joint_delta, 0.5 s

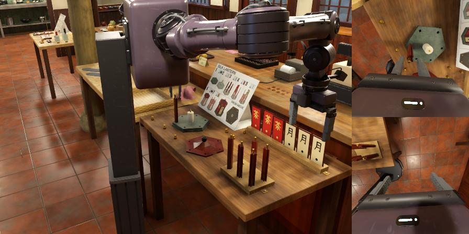R joints 123 72 -124 114 -84 8 115, 411 -350 399, 0 0 -100, 25 -97 0, 110. L joints 78 105 -119 95 -49 0 -19, 222 578 190, 0 0 -100, 99 -15 0, 36. Torso joints 939. Base. Camera -123 -1087 826, 18 89 -41, 98 -22 -4

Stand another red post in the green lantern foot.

R499498500498501501499500 L489535595652408439514500 B500500500
